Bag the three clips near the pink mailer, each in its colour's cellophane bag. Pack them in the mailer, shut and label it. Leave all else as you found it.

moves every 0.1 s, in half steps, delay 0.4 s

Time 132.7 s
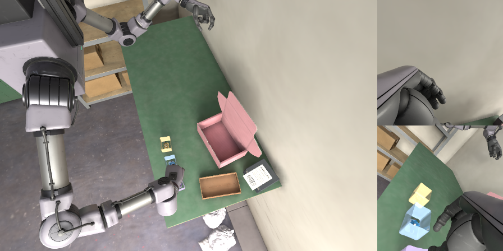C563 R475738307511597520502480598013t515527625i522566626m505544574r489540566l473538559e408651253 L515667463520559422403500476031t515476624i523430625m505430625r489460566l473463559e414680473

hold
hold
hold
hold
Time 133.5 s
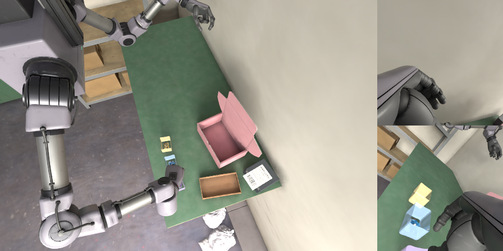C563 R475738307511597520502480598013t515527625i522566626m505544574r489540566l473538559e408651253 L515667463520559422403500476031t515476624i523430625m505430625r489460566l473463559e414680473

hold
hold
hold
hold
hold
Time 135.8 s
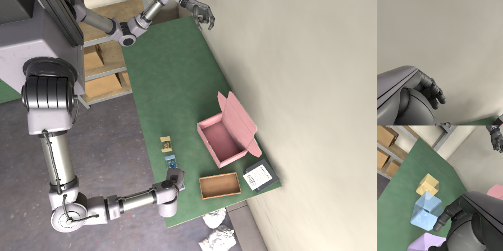C563 R475751306510598520505480598013t515527625i522566626m505544574r489540566l473538559e404666263 L515667463520559422403500476031t515476624i523430625m505430625r489460566l473463559e414680473

hold
hold
hold
hold
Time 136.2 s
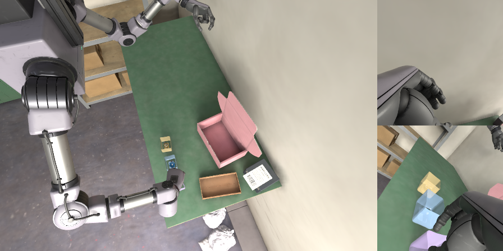C563 R475752306511598519505480598013t515527625i522566626m505544574r489540566l473538559e404667264 L515667463520559422403500476031t515476624i523430625m505430625r489460566l473463559e414680473

Rt500504500i500495500
Rt500506500i499493500
hold
Rt500505500i499493500
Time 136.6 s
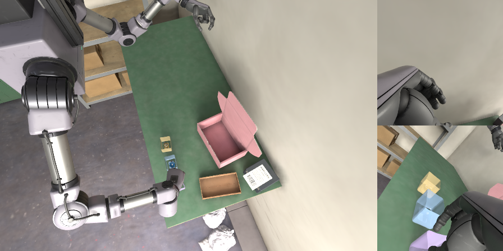C563 R475752306511598519505480598013t515527625i522566626m505544574r489540566l473538559e404667264 L515667463520559422403500476031t515476624i523430625m505430625r489460566l473463559e414680473

Rt500505500i499493500
Rt500505500i499493500
Rt500505500i500494499
Rt500505500i500493498
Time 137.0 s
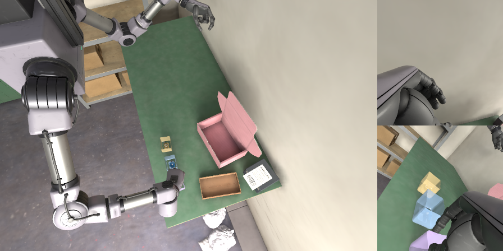C563 R475752306511598519505480598005t515532625i522560626m505544574r489540566l473538559e404667264 L515667463520559422403500476031t515476624i523430625m505430625r489460566l473463559e414680473

R500496500t500505500i500494498
R500490500t500507499
R502476500500500498500i500498499
R508460503t501508498i499494498m500500499r500500499
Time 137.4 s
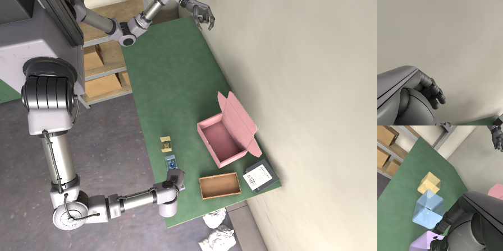C563 R475752306511598519505480598000t515538625i521552626m505544574r489540566l473538559e404667264 L515667463520559422403500476031t515476624i523430625m505430625r489460566l473463559e414680473

R514442507500498498500t501511496i499490496m500500497r500500497l500500498
R519424513500498496500
R527416518m500500497r500500497l500500497
R532420524500500496500m500500497r500500497
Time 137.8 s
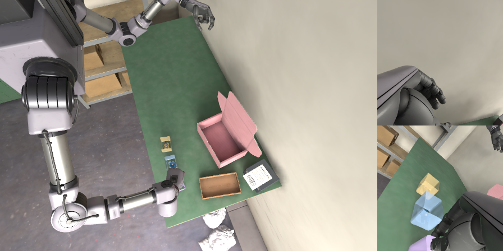C563 R475749306511597519505480598000t514538626i521550625m505544574r489540566l473538559e404664262 L515667463520559422403500476031t515476624i523430625m505430625r489460566l473463559e414680473

R546430535500498494500t502511497m500500497r500500497l500500498
R559450542499498492500m500500497r500500497l500500498
R571470551499498490500m500500497r500500497l500500498
R576486555499498490500m500500497r500501498l500501498
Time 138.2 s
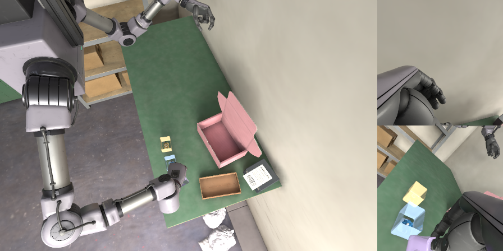C563 R479734309513597519503480598000t514539625i521549625m505544571r489540563l473538557e410650253 L515667463520559422403500476031t515476624i523430625m505430625r489460566l473463559e414680473

R582492558499498490500m500500497l500501498
R582496558499498490500m500501498r500501499
R580496556497498488500r500501499l500501499
R582496558497498488500r500501499
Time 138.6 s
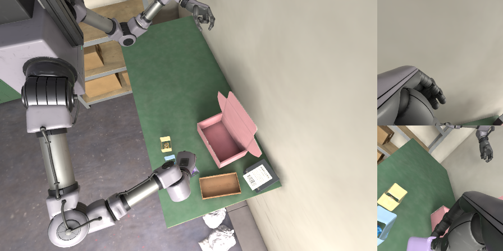C563 R491722318518597518501481598000t514539625i521550625m505544567r489540560l473538555e414655256 L515667463520559422403500476031t515476624i523430625m505430625r489460566l473463559e414680473

R580496558497498490500
R580496558497498490500
R571496551497498490500
R553496538499498492500
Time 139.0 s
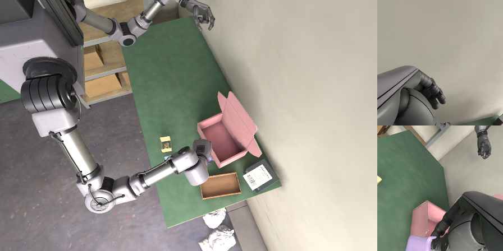C563 R510721330525595518498482598000t514539625i521550625m505544564r488541558l473539553e423678279 L515667463520559422403500476031t515476624i523430625m505430625r489460566l473463559e414680473

R533498522498498494500
hold
hold
hold
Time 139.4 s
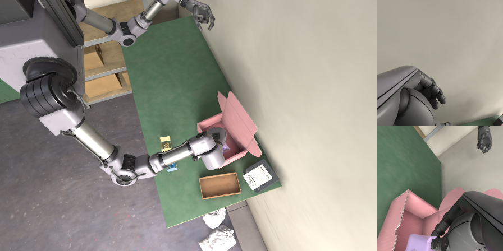C563 R527720343532593517495484599000t514539625i521550625m505545564r488542557l472539552e437685300 L515667463520559422403500476031t515476624i523430625m505430625r489460566l473463559e414680473

hold
hold
R500500500
hold
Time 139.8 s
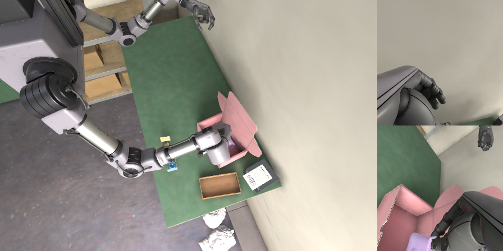C563 R531720345534593516493485599000t514539625i521550625m505545564r488542557l472539552e440685305 L515667463520559422403500476031t515476624i523430625m505430625r489460566l473463559e414680473

hold
hold
hold
R500512500
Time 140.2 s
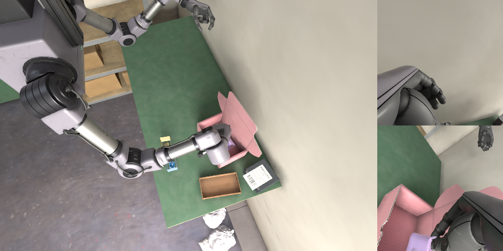C563 R531720345534593516493485599000t514539625i521550625m505545564r488542557l472539552e440685305 L515667463520559422403500476031t515476624i523430625m505430625r489460566l473463559e414680473

R500526498
R500542498
R500554498
R498560498
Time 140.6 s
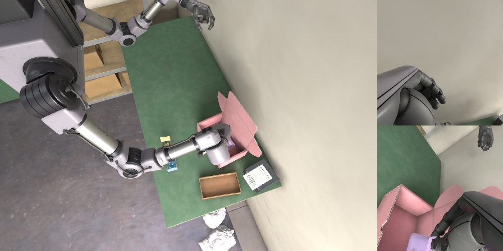C563 R531720345534593516493485599000t514539625i521550625m505545564r488542557l472539552e440685305 L515667463520559422403500476031t515476624i523430625m505430625r489460566l473463559e414680473

R498562498
R498560498
R500554498
R500548498
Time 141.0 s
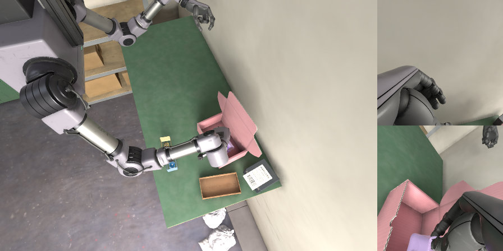C563 R531728345534593517493485599000t514539625i521550625m505545564r488542557l472539552e440686307 L515667463520559422403500476031t515476624i523430625m505430625r489460566l473463559e414680473

R500540500
R498530502
R498526502
R500520502
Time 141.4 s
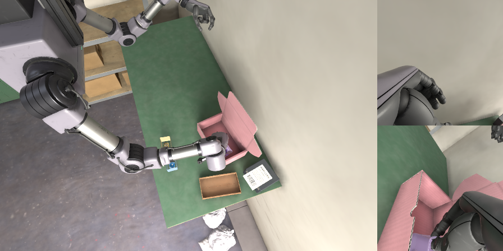C563 R531741345534593517493485599000t514539625i521550625m505545564r488542557l472539552e440686310 L515667463520559422403500476031t515476624i523430625m505430625r489460566l473463559e414680473

R500514500
hold
hold
hold
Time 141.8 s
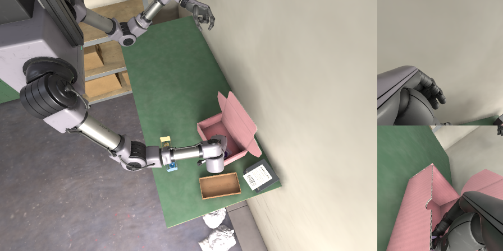C563 R531749345534593516493485599000t514539625i521550625m505545564r488542557l472539552e442686312 L515667463520559422403500476031t515476624i523430625m505430625r489460566l473463559e414680473

hold
hold
hold
R500502500500500502500
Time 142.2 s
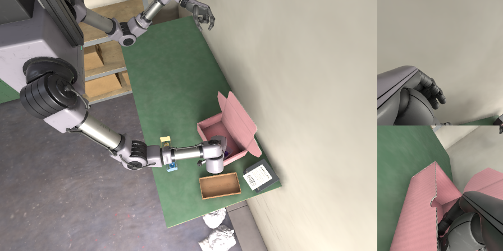C563 R531751345534593516493485599000t514539625i521550625m505545564r488542557l472539552e442686313 L515667463520559422403500476031t515476624i523430625m505430625r489460566l473463559e414680473

Rt502505498i500496498m500499502r500500502l500500501
Rt501495499i500507500m500500506r500499505l500499504
Rt501488499i502518501m500500506r500499505l500499505
Rt501487500i501516500m500500506r500499506l500499505
Rm500499505l500499504
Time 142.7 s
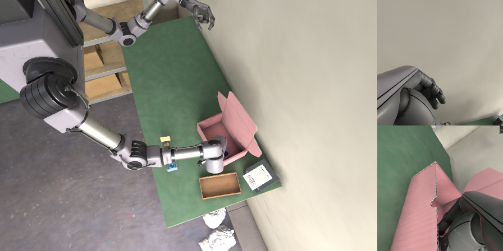C563 R531751345534593516493485599000t514539625i521550625m505545564r488542557l472539552e443686313 L515667463520559422403500476031t515476624i523430625m505430625r489460566l473463559e414680473

Rt500496500i500502499r500499503
hold
R500498500
R500490500
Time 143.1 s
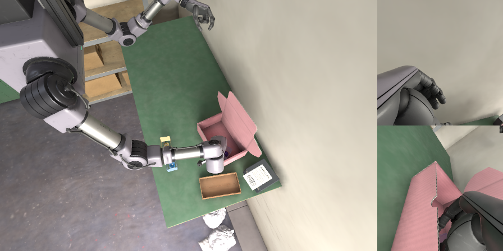C563 R531751345533593516493485599009t515530624i522564626m505544571r489541563l473538557e443686313 L515667463520559422403500476031t515476624i523430625m505430625r489460566l473463559e414680473

R498480500
R498466500
R498452500
R496436498
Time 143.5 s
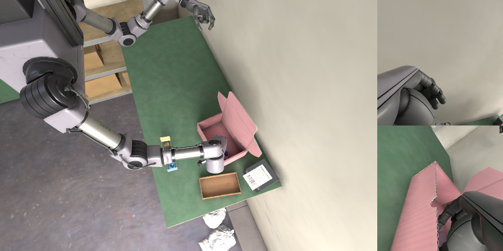C563 R531751345533593516493485599013t515527624i522566625m505543574r489540566l473537560e443686313 L515667463520559422403500476031t515476624i523430625m505430625r489460566l473463559e414680473

R486430493500502502500
R457440479498504504500
R428458467498506506500
R403482455499508508500
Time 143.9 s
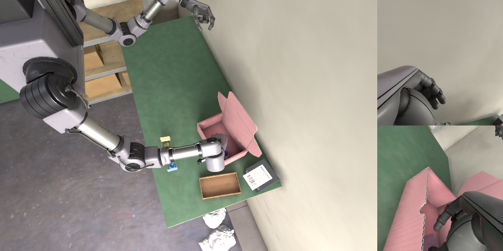C563 R531743345534593516493485599013t515527624i522566625m505543574r489540566l473537560e440687311 L515667463520559422403500476031t515476624i523430625m505430625r489460566l473463559e414680473

R391496450499510508500
R387504448497510508500
R389506448497510508500
R389506448497508510500
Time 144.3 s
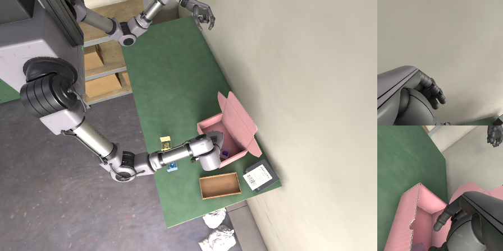C563 R522730340532594514497487599013t515527624i522566625m505543574r489540566l473537560e431687300 L515667463520559422403500476031t515476624i523430625m505430625r489460566l473463559e414680473

R395508451499508510500
R405520457499508508500
R418532462498506506500
R440532474500504504500
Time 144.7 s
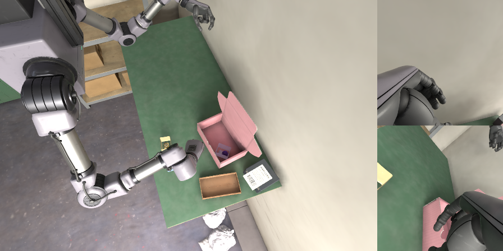C563 R497730329527596509505489599013t515527624i522566625m505543574r489540566l473537560e409679277 L515667463519559422403500476031t515476624i523430625m505430625r489460566l473463559e414680473

R463526483500504502500
R483516491
R494506498
hold
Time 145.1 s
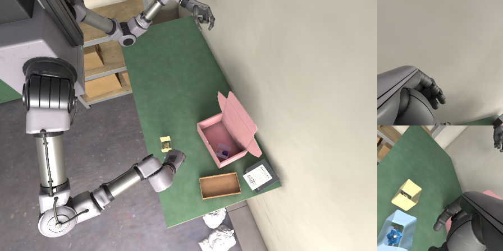C563 R476735319522597506512491599013t515527624i522566625m505543574r489540566l473537560e397660259 L515667463519559422403500476031t515476624i523430625m505430625r489460566l473463559e414680473

hold
hold
hold
hold
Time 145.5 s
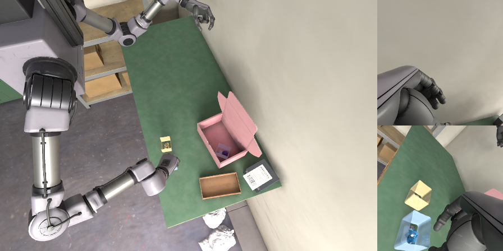C563 R471738317521597506514491599013t515527624i522566625m505543574r489540566l473537560e394657257 L515667463520559422403500476031t515476624i523430625m505430625r489460566l473463559e414680473

hold
hold
hold
hold
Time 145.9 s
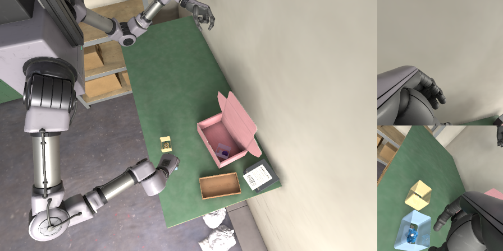C563 R471738317521598506514491599013t515527624i522566625m505543574r489540566l473537560e395657257 L515667463520559422403500476031t515476624i523430625m505430625r489460566l473463559e414680473

R500512500
R498524500500502500500
R498536502
R498544500500502500500
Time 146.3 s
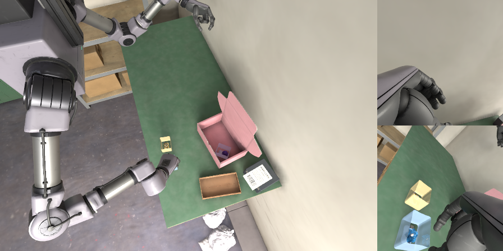C563 R471738317521598506514491599013t515527624i522566625m505543574r489540566l473537560e395657257 L515667463520559422403500476031t515476624i523430625m505430625r489460566l473463559e414680473

R500542500
R500534500
R500526500
R500518500
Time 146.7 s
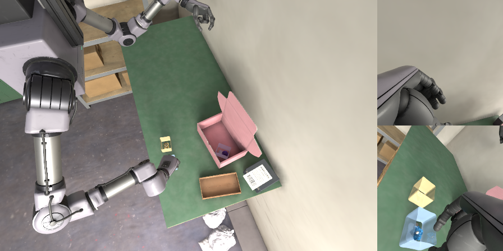C563 R471744317521598506515491599013t515527624i522566625m505543574r489540566l473537560e392663262 L515667463520559422403500476031t515476624i523430625m505430625r489460566l473463559e414680473

R500508500
hold
hold
hold
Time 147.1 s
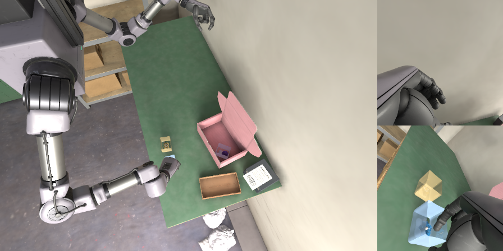C563 R471751317521598506515491598013t515527624i522566625m505543574r489540566l473537560e390670268 L515667463520559422403500476031t515476624i523430625m505430625r489460566l473463559e414680473

hold
hold
Rt500501500
Rt500505500i500497500
hold
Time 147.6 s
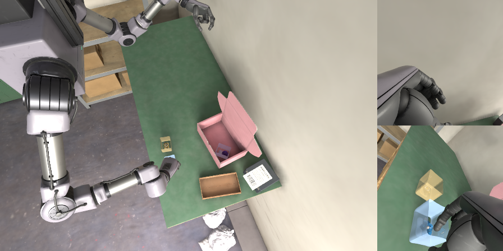C563 R471752317521598506515491598013t515527624i522566625m505543574r489540566l473537560e390671269 L515667463520559422403500476031t515476624i523430625m505430625r489460566l473463559e414680473

Rt500504500
Rt500504500i500497500
Rt500504500i500497500
Ri500497500
